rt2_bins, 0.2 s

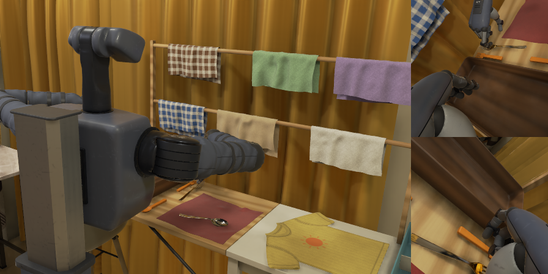R 618 34 58, 11 -1 -99, 12 99 0, 36, tips 16 10 118, 16 78 110, 6 43 74, -10 40 66, -21 39 60. L 473 282 172, 0 0 -100, -75 66 0, 96, tips 15 12 123, 21 -106 124, 4 -106 125, -13 -107 122, -28 -104 102. Base. Camera -715 -689 680, 86 43 -28, 46 -89 4

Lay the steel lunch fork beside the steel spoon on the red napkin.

0 129 128 125 128 131 128 192 128 132 125 129 123 128 128 128 128 128 128 128 128 128 128 128 128 128 128 128 128 0 128 128 128 128 128 128 128 128 128 128 128 128 128 128 128 128 128 128
